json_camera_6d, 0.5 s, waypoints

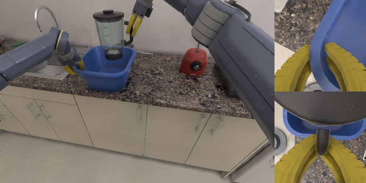R -32 -290 698, -41 63 66, 22 -64 74, 0. L -336 -121 786, -6 37 93, 90 -39 20, 17. Camera 547, 1 -76 -65
{"right": {"position": [-0.032, -0.290, 0.698], "rotation": [-0.887, -0.445, -0.122, 0.218, -0.637, 0.739], "gripper": 0.000}, "left": {"position": [-0.336, -0.121, 0.786], "rotation": [-0.433, -0.847, 0.308, 0.900, -0.385, 0.205], "gripper": 0.017}}

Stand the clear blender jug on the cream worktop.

{"right": {"position": [0.150, -0.247, 0.647], "rotation": [-0.749, -0.657, 0.082, 0.543, -0.539, 0.644], "gripper": 0.000}, "left": {"position": [-0.336, -0.121, 0.785], "rotation": [-0.434, -0.846, 0.310, 0.899, -0.381, 0.217], "gripper": 0.000}}
